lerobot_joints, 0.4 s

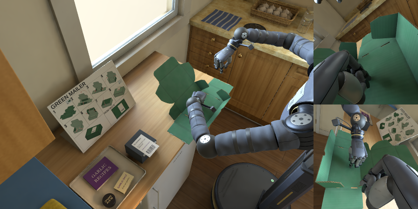R joints 58 52 -55 104 94 -67 -20, 502 -155 1071, -9 12 -99, 43 90 7, 0, tips 21 44 80, 18 48 125, 6 43 75, -10 40 66, -22 39 60. L joints 59 31 -86 82 106 -31 -52, 528 -10 904, 6 -28 -96, -19 94 -29, 0, tips 21 -44 80, 17 -49 125, 6 -44 74, -10 -40 66, -23 -39 60. Torso joints 796. Base. Camera 210 882 1957, 38 -53 -76, -81 -58 0
{"right_j1.pos": 57.8, "right_j2.pos": 52.2, "right_j3.pos": -54.9, "right_j4.pos": 104.2, "right_j5.pos": 94.0, "right_j6.pos": -66.6, "right_j7.pos": -19.8, "right_grip.pos": 0, "right_thumb_x.pos": 21.5, "right_thumb_y.pos": 44.0, "right_thumb_z.pos": 80.2, "right_index_x.pos": 17.6, "right_index_y.pos": 47.9, "right_index_z.pos": 124.6, "right_middle_x.pos": 5.7, "right_middle_y.pos": 43.2, "right_middle_z.pos": 74.6, "right_ring_x.pos": -10.1, "right_ring_y.pos": 39.9, "right_ring_z.pos": 66.3, "right_little_x.pos": -22.4, "right_little_y.pos": 38.5, "right_little_z.pos": 59.9, "left_j1.pos": 59.3, "left_j2.pos": 30.5, "left_j3.pos": -85.9, "left_j4.pos": 82.2, "left_j5.pos": 105.8, "left_j6.pos": -30.7, "left_j7.pos": -51.8, "left_grip.pos": 0, "left_thumb_x.pos": 21.3, "left_thumb_y.pos": -44.1, "left_thumb_z.pos": 80.4, "left_index_x.pos": 17.0, "left_index_y.pos": -49.0, "left_index_z.pos": 124.8, "left_middle_x.pos": 5.8, "left_middle_y.pos": -43.6, "left_middle_z.pos": 74.5, "left_ring_x.pos": -9.9, "left_ring_y.pos": -40.1, "left_ring_z.pos": 66.0, "left_little_x.pos": -22.5, "left_little_y.pos": -38.7, "left_little_z.pos": 59.5, "t1.pos": 796.4, "forward.pos": 0.0, "left.pos": 0.0, "turn_left.pos": 0.0}

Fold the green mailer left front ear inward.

{"right_j1.pos": 57.8, "right_j2.pos": 52.1, "right_j3.pos": -54.8, "right_j4.pos": 103.6, "right_j5.pos": 94.4, "right_j6.pos": -66.6, "right_j7.pos": -20.3, "right_grip.pos": 55, "right_thumb_x.pos": 18.2, "right_thumb_y.pos": 3.1, "right_thumb_z.pos": 123.7, "right_index_x.pos": 16.1, "right_index_y.pos": 114.6, "right_index_z.pos": 117.7, "right_middle_x.pos": 3.7, "right_middle_y.pos": 88.2, "right_middle_z.pos": 115.2, "right_ring_x.pos": -12.1, "right_ring_y.pos": 64.9, "right_ring_z.pos": 108.4, "right_little_x.pos": -23.4, "right_little_y.pos": 45.5, "right_little_z.pos": 88.9, "left_j1.pos": 58.8, "left_j2.pos": 29.8, "left_j3.pos": -86.2, "left_j4.pos": 81.1, "left_j5.pos": 105.7, "left_j6.pos": -30.8, "left_j7.pos": -52.2, "left_grip.pos": 0, "left_thumb_x.pos": 21.5, "left_thumb_y.pos": -44.4, "left_thumb_z.pos": 80.6, "left_index_x.pos": 15.0, "left_index_y.pos": -61.1, "left_index_z.pos": 126.8, "left_middle_x.pos": 5.8, "left_middle_y.pos": -43.6, "left_middle_z.pos": 74.4, "left_ring_x.pos": -9.7, "left_ring_y.pos": -40.2, "left_ring_z.pos": 66.4, "left_little_x.pos": -22.4, "left_little_y.pos": -38.8, "left_little_z.pos": 60.0, "t1.pos": 795.9, "forward.pos": 0.1, "left.pos": 0.0, "turn_left.pos": 0.0}
